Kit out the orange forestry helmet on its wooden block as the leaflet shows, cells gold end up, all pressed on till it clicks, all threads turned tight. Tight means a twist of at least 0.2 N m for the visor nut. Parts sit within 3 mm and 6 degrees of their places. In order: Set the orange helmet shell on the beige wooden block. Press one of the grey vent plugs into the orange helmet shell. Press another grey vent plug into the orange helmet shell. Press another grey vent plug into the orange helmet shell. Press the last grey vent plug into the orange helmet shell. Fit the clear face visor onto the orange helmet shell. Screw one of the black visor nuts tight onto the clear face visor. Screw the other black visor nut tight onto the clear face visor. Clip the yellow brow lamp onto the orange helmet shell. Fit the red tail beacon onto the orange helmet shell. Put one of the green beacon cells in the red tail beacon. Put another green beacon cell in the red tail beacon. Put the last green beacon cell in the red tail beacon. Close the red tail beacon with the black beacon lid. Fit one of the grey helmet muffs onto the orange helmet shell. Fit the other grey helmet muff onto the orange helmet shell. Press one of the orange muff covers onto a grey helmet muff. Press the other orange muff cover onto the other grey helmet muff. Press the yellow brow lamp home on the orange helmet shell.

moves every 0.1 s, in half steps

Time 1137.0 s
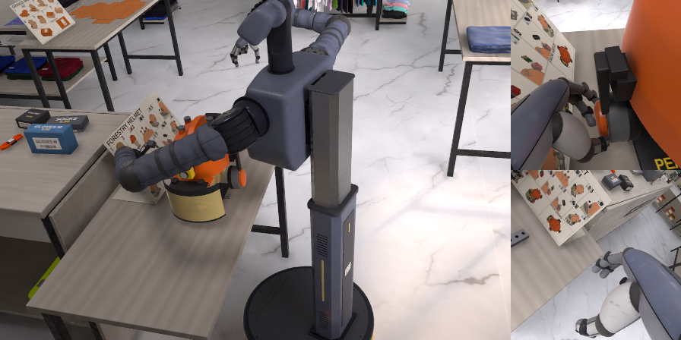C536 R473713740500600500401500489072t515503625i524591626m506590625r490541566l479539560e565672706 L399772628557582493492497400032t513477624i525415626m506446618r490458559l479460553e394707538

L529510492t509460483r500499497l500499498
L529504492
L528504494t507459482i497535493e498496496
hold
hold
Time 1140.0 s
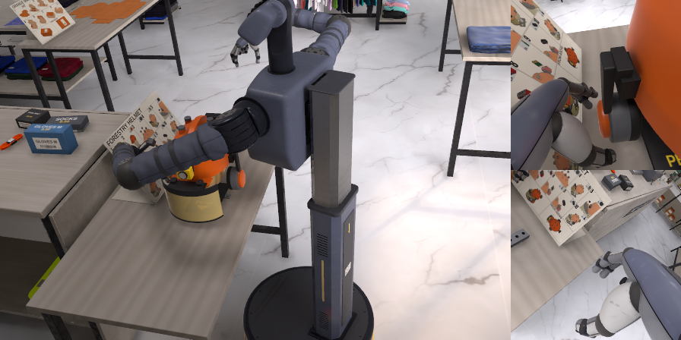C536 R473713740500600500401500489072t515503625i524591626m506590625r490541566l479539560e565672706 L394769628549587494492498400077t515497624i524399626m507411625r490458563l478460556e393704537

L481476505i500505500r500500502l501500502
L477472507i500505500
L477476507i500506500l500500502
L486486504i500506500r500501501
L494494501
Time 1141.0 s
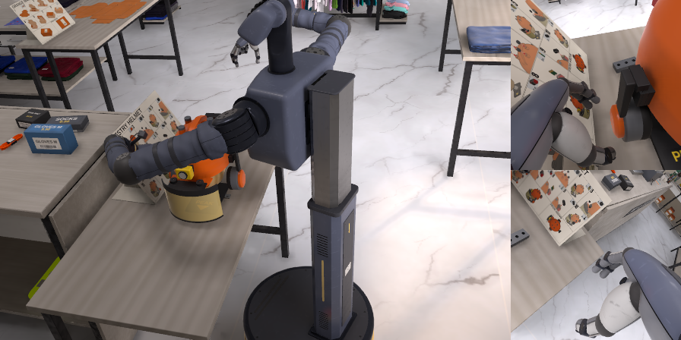C536 R473713740500600500401500489072t515503625i524591626m506590625r490541566l479539560e565672706 L388760628547588493488498401067t515493625i524411625m506412625r490460566l479460559e391700538

L472430465509534517500
L468412454514546524500
L476412447520552529500
L491422444523554529500
L507434439527552527500e500470439
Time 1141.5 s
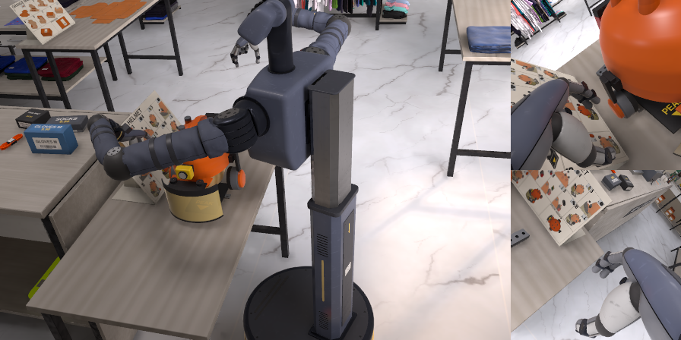C536 R473713740500600500401500489072t515503625i524591626m506590625r490541566l479539560e565672706 L382739615520598494446506416068t515494624i524412625m506411625r490460566l479460559e389690530

L521440438528552525500
L533450437530550524500
L538458436533550523500
L544466435533550523500
L548468436532550521500
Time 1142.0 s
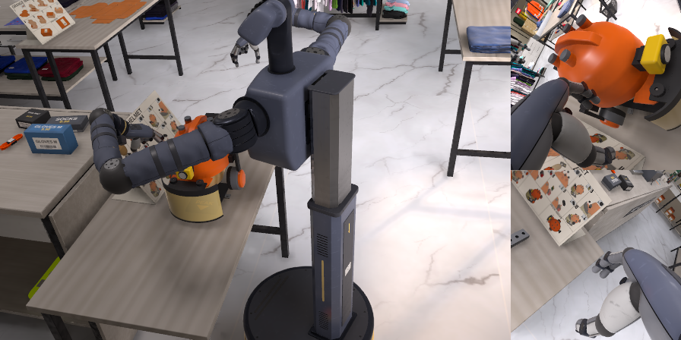C536 R473713740500600500401500489072t515503625i524591626m506590625r490541566l479539560e565672706 L390727599499598520412509453068t515494624i524412625m506411625r490460566l479460559e393686509

L551472436533552519500e529490428
L554474433532552518500e532486431
L559476429532554515500e538488430
L564482426532556511500e543492430
L573500425529554505500e546490432
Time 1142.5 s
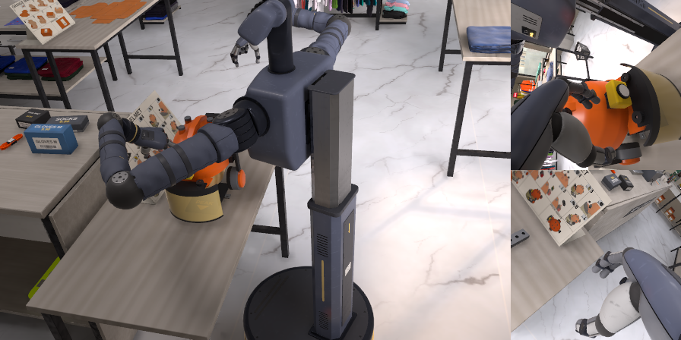C536 R474713740500600500401500488072t515503625i524591626m506590625r490541566l479539560e565672706 L406721581503587549400501503068t515494624i524412625m506411625r490460566l479460559e403683489

L579520433527550501500e544490445
L560536466520536498500
L534544502511520496500
L513530513502510497500
L502512507
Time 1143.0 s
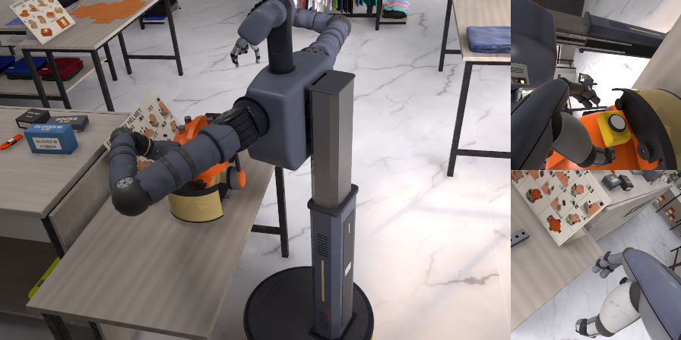C536 R473713740500600500401500489072t515503625i524591626m506590625r490541566l479539560e565672706 L418728576516580557404500527068t515494624i524412625m506411625r490460566l479460559e407684483

hold
hold
hold
hold
L503516512501498498500
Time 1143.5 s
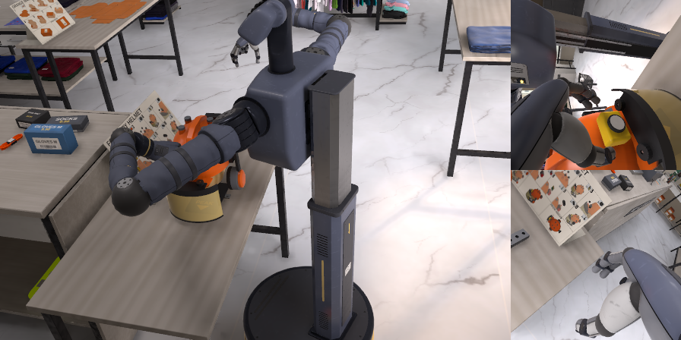C536 R473713740500600500401500489072t515503625i524591626m506590625r490541566l479539560e565672706 L418729576516580557404500527068t515494624i524412625m506411625r490460566l479460559e407684483

L507530521
L507534523503500500500
L507530521
L506516512
hold
